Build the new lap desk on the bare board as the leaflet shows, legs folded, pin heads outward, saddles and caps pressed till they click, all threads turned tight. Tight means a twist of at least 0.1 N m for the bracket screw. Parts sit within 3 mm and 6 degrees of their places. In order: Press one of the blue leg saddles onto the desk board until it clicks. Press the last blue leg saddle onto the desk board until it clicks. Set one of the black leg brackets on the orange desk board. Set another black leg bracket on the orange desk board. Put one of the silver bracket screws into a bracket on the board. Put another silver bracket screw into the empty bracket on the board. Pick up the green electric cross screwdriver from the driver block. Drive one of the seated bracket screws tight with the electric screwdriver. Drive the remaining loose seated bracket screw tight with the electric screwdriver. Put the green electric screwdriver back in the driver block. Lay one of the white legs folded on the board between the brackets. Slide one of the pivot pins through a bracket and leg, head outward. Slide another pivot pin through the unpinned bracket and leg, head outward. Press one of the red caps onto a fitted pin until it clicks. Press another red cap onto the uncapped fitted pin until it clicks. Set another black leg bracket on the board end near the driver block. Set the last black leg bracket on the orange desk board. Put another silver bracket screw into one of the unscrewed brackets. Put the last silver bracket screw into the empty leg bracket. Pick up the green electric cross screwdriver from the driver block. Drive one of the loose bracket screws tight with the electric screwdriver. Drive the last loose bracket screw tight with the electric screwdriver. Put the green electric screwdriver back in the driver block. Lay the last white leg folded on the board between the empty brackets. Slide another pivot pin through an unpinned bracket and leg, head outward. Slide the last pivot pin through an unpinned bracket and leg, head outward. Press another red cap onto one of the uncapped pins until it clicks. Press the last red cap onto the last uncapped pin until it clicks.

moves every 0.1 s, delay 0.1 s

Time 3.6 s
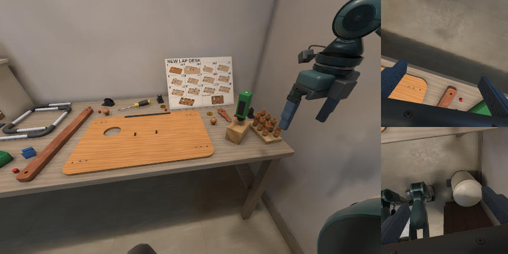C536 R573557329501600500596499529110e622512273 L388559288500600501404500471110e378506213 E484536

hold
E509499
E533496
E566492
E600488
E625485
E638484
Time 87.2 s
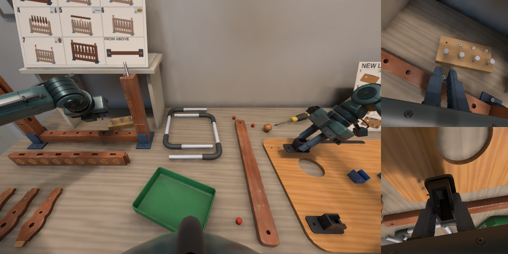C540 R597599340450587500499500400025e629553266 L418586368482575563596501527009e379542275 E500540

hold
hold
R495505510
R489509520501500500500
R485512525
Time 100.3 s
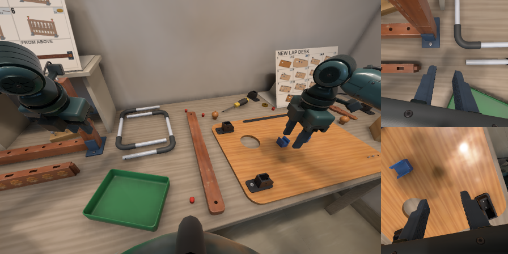C540 R582587335500600501499501400049e625547275 L422572330481590540598517507026e373534265 E500540

L442494513506482505500
L443495513507482505500
L444496514508482506500
L444497515508482506500
L444499516509483505500
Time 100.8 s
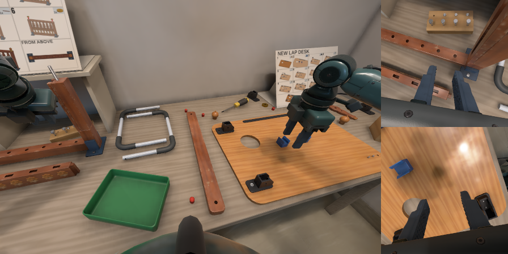C540 R582587335500600501499501400049e625547275 L392569337460582541589523541026e370538255 E500540

L445502517510484505500
L446506519510484505500e500501498
L452512520510486505500
L472522519508493502500
L494534516505501498500
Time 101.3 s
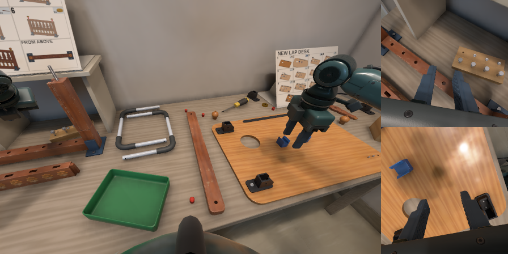C540 R582586335500600501499501400049e625547275 L365572346443571540572520566026e369539253 E500540

L508539514503505495500
L511540513502506494500
L512540512502507494500
L512539513502507495500
L508533517502506495500
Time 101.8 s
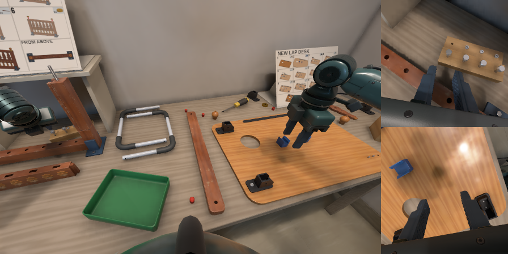C540 R582586335500600501499501400049e625547275 L368593353453574548579511560026e369543255 E500540

L502526521502506495500
L497519524502505496500
L494514526502504497500
L493511527501504497500e507500518
L492511525501504497500
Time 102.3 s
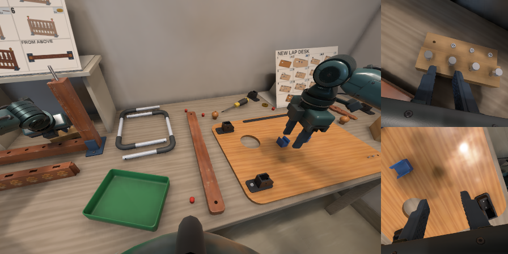C540 R582586335500600501499501400049e625547275 L368604365463576554585503553026e372545262 E500540

L495505516
hold
L500499501
L500500500
L499501502
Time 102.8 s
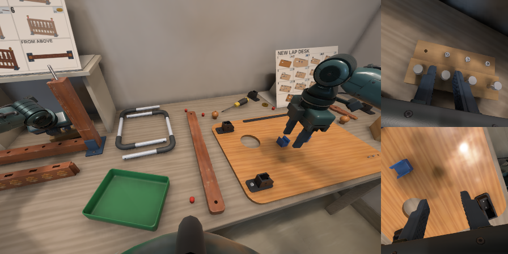C540 R582586335500600501499501400049e625547275 L366606371467576556586501550026e374545267 E500540

L495505509
L491508517
L490510520
L490509518
L491508514
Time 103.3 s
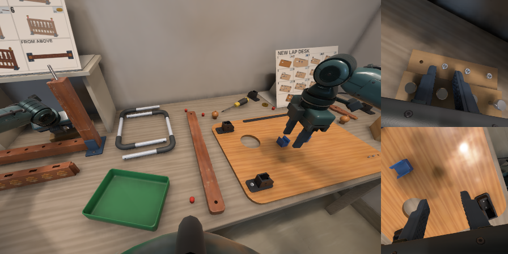C540 R582586335500600501499501400049e625547275 L363609377466576556586501550026e377547273 E500540

L493511511
L495511506
hold
hold
hold
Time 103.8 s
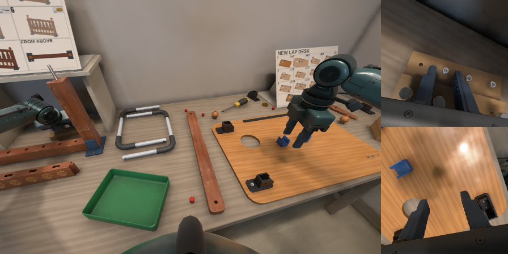C540 R582586335500600501499501400049e625547275 L360611381466576556586501550026e380549278 E500540

hold
hold
hold
hold
hold
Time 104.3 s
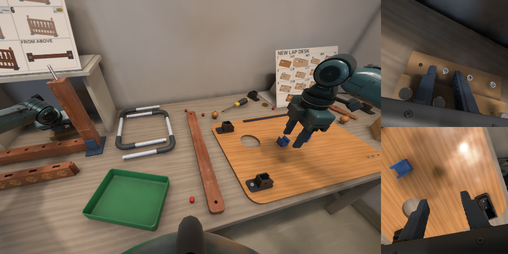C540 R582586335500600501499501400049e625547275 L360611381466576556586501550026e380549278 E500540

hold
L509496485500501499500
L516491473
L512487479500504499500
L505490493500508500500
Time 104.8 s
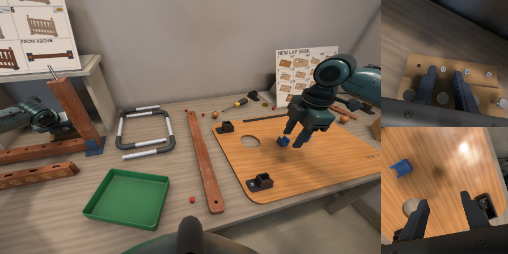C540 R582586335500600501499501400049e625547275 L364609375468576557587500549026e377547272 E500540

L501495500500507500500
hold
hold
hold
hold
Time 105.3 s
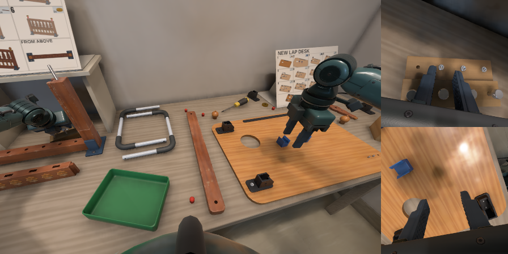C540 R582586335500600501499501400049e625547275 L365607374472576559591501542026e375546269 E500540

hold
hold
hold
hold
hold
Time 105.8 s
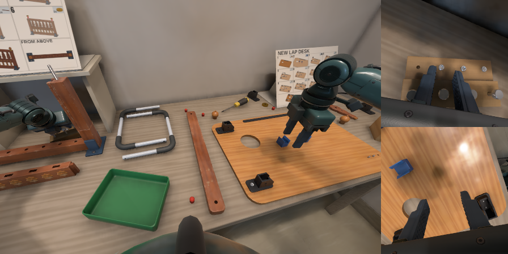C540 R582586335500600501499501400049e625547275 L365607374472576559591501543026e375546269 E500540

hold
hold
hold
L505498492499495499500
L509496484499490499500
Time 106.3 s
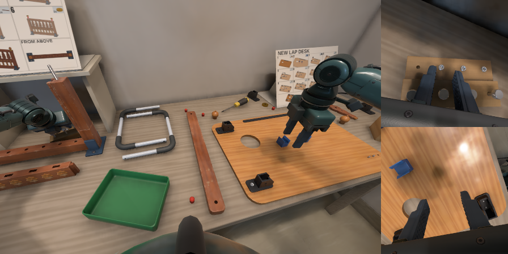C540 R582586335500600501499501400049e625547275 L365607374472576558590501543026e375546269 E500540

L507497485500488500500
L501500490500489502500
L499502496500493501500
hold
hold
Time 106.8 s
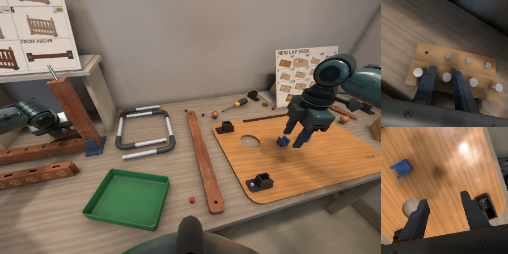C540 R582586335500600501499501400049e625547275 L367606369462576553582501558026e374546267 E500540

hold
L495505509499500501500
L490509517
L490511519e510502517
L491508516e509502514
L492508513e508503511
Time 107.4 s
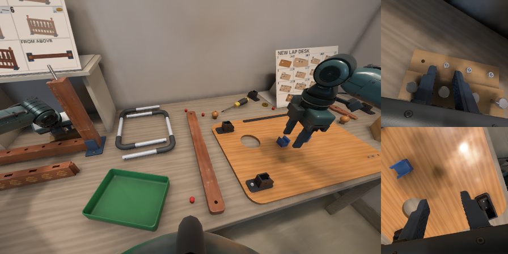C540 R582586335500600501499501400049e625547275 L364609374461576552582502558026e377547273 E500540

L493510510500500500500e507503511
L496510506
L497511502
hold
hold
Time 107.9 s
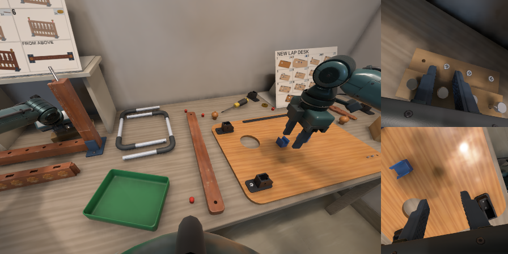C540 R582587335500600501499501400049e624547275 L361609379461575553582502558026e379548277 E500540

hold
hold
hold
hold
hold
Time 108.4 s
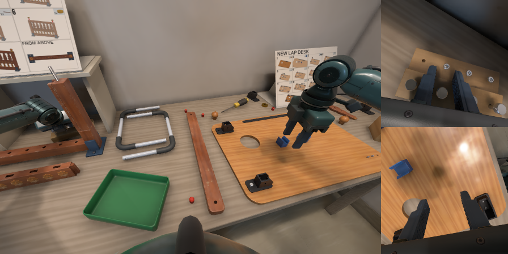C540 R582587335500600501499501400049e624547275 L361609379461575554582501558026e379548277 E500540

hold
hold
hold
hold
hold
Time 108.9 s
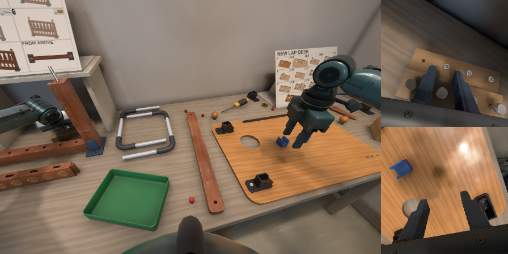C540 R582587335499600501499501400049e624547275 L361609379461575554582501558026e379548277 E500540

hold
hold
hold
L500510497
L506508486498500499500
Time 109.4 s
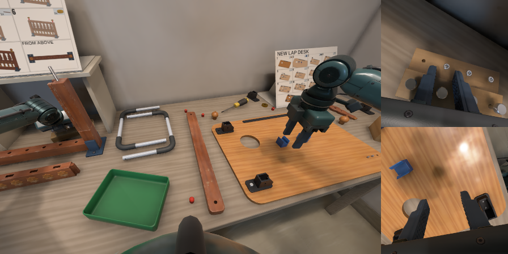C540 R582587335499600501499501400049e624547275 L361609379461575554582501558026e379548277 E500540

L511506476
L509503482497504498500
L502500497498508498500
L500499504499507499500
hold
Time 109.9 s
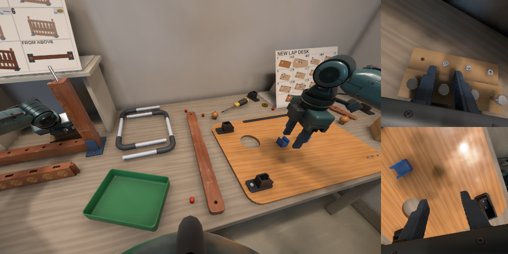C540 R582587335500600501499501400049e625547275 L365609373465576554585501553026e376547271 E500540

hold
L500500500
hold
hold
hold
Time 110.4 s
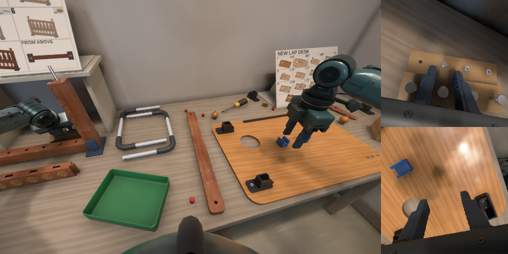C540 R582587335500600501499501400049e625547275 L364609374466577555586501551026e376547271 E500540

L496503505500497500500
L491507510501495501500
L491509512501496501500
L492511510
L495508506
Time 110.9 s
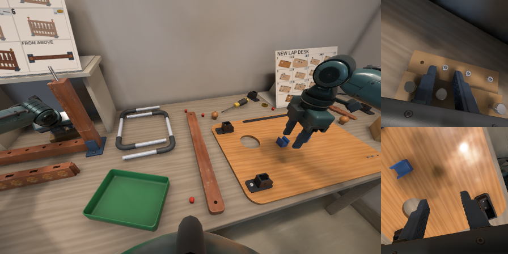C540 R582587335500600501499501400049e625547275 L362610377463575554584502555026e378548275 E500540

hold
L500499500
hold
hold
hold
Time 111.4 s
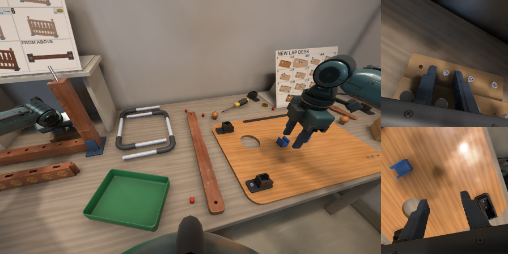C540 R582587335500600501499501400049e625547275 L361612378463576554584502555026e379549276 E500540

hold
hold
hold
hold
hold
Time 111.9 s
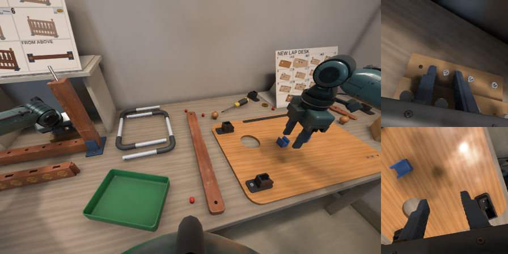C540 R582587335500600501499501400049e625547275 L361612378463576554584502555026e379549276 E500540

hold
hold
L508493488500499500500
L515486476
L513485479500503500500
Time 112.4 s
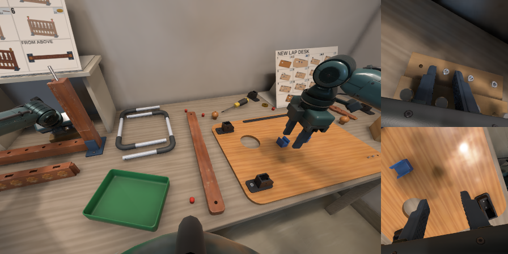C540 R582587335500600501499501400049e625547275 L362611377463576554583502555026e378548274 E500540

L508491490500506500500
L503496498499505500500
hold
L500500500
hold
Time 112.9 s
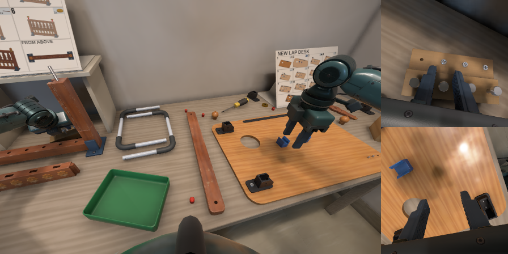C540 R582587335500600501499501400049e625547275 L366607371466576556586502550026e375546268 E500540

hold
hold
hold
hold
hold
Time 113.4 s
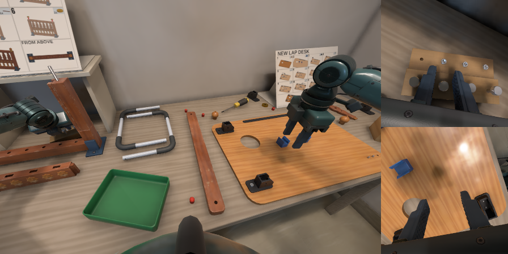C540 R582587335500600501499501400049e625547275 L366607371466576555586502550026e375546268 E500540

hold
hold
L493507507501496500500
L487514515501492500500
L487515518500493500500
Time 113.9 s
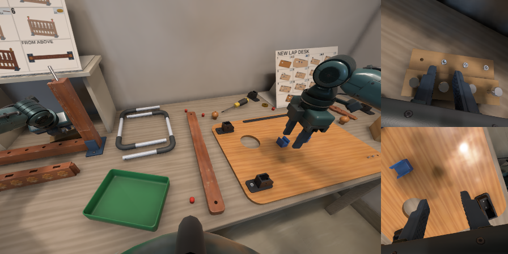C540 R582587335500600501499501400049e625547275 L365608372465576555585502552026e375547269 E500540

L491509514
L495503507
hold
hold
hold
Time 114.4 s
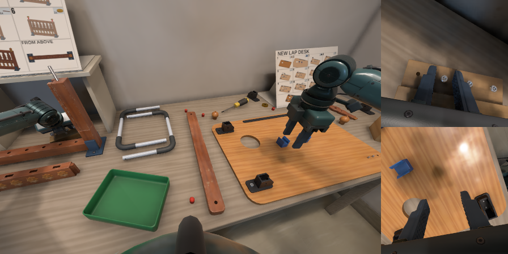C540 R582587335500600501499501400049e625547275 L361612378462576553582502557026e379549276 E500540

hold
hold
hold
hold
hold
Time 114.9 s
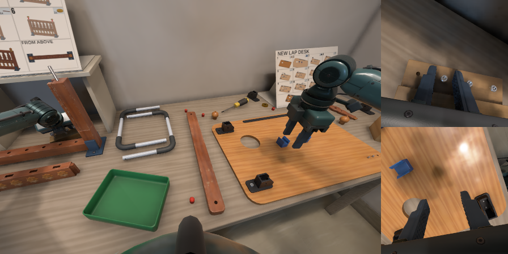C540 R582587335500600501499501400049e625547275 L361612378461576553582502557026e379549276 E500540

hold
hold
L500501501
L501501501500500500474
L501500501
